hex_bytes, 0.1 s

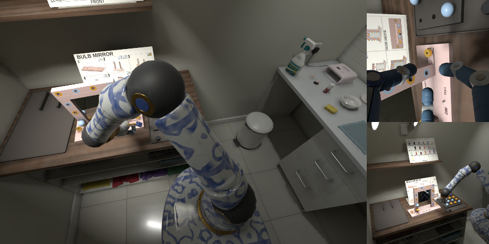R -252 601 421, 7 71 70, -40 67 -63, 38, tips 0 -27 146, 24 13 146, -24 13 146. Base. Head -10 55. Camera 756, 0 82 57, 100 0 0

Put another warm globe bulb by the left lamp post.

8E974287A7168D08BABC8800800800800800800800800800800800800800800
